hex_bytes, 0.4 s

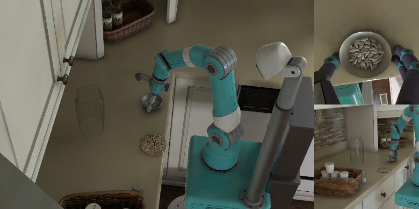R 41 1512 1347, -17 98 5, 25 0 97, 81, tips 0 -48 123, 10 47 123, -10 47 123. Camera 1533, 3 75 66, 100 -4 0

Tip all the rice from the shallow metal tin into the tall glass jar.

80080080080080080055E8008137FE8007C37FD8007C37FD
